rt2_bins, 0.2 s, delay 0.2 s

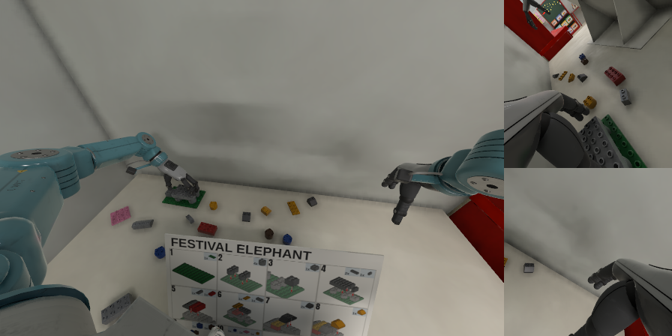R 526 -178 260, 0 0 -100, 100 0 0, 96, tips 15 -12 123, 21 106 124, 4 106 125. L 463 483 70, -1 1 -100, -22 98 1, 96, tips 15 7 124, 24 -104 125, 7 -104 125. Base. Camera 148 33 586, 70 30 -65, 40 -92 0

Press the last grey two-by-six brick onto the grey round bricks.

0 128 128 128 128 128 128 0 128 128 128 128 128 128 128 128 128 129 122 128 128 128 128 79 128 128 128 128 130 128 128 130 128 128 128 128
